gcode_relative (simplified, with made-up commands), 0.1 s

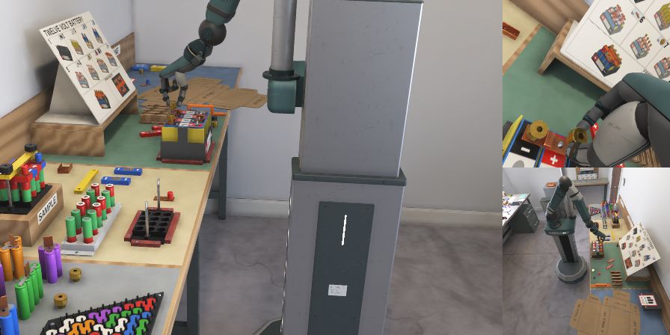R 185 477 979, 1 0 -100, 27 96 0, 8, tips 15 30 124, 16 61 126, 7 45 62. Base. Camera -1415 192 1431, 93 3 -37, 5 -100 4

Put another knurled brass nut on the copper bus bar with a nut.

G91 G1 X-0.1 Y-0.2 Z-0.7 A0.0 B0.0 C0.0 S0.0
